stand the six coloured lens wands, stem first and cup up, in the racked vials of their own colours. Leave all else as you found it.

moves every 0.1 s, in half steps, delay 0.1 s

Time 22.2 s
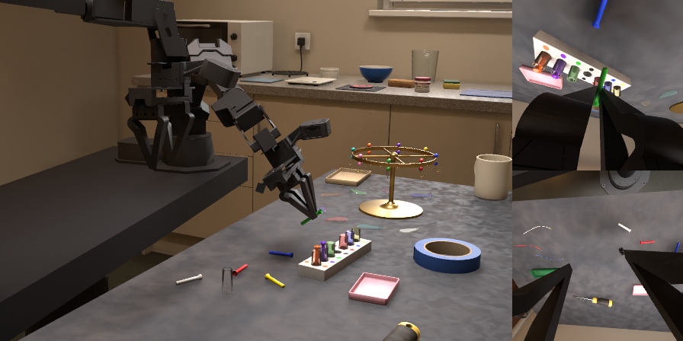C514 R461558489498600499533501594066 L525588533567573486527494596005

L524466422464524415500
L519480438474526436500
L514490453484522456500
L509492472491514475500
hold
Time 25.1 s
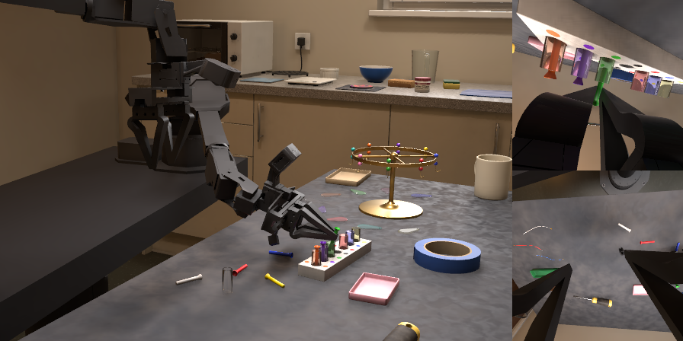C514 R461558489498600499533501594066 L531593521591527468534498594005

hold
hold
hold
hold
hold
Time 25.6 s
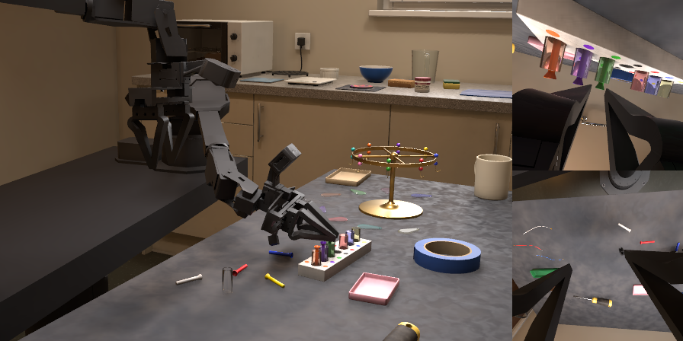C514 R461558489498600499533501594066 L531593521591527468534497594018

hold
hold
hold
hold
hold
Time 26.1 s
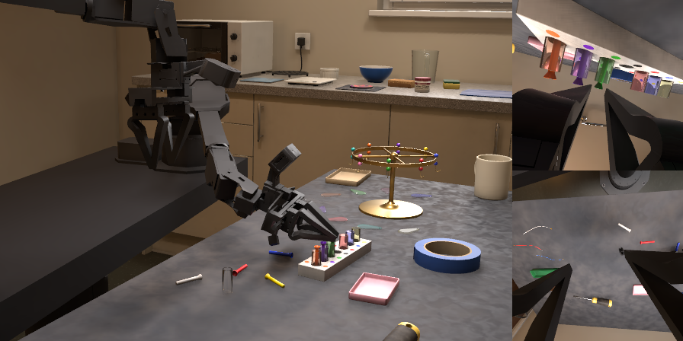C514 R461558489498600499533501594066 L531593521591527468534497594018

L504432489489500496500
L506392487483498497508
L497370492483494509500
L484358501486486525500
L472378515497482547500
L460416528508484568500
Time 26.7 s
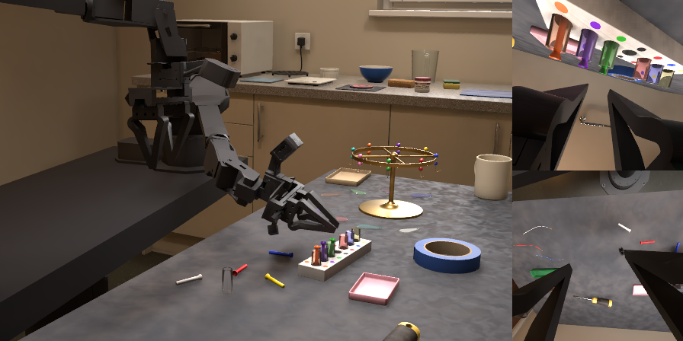C514 R461558489498600499533501594066 L530588521590531471531499595026

L449454534516494587500
L446480536518502596500
L452508539519512602500
L459530540517520603500
L461534534510526596500
